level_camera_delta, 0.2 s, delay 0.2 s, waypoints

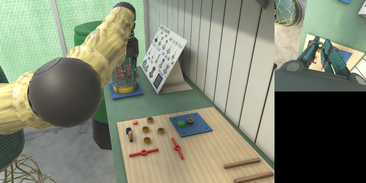R -54 353 797, 0 100 1, 97 -1 23, 15. Base. Camera 555, -3 47 88, 100 6 0

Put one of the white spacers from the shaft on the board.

R519538402500501501485 B500500500
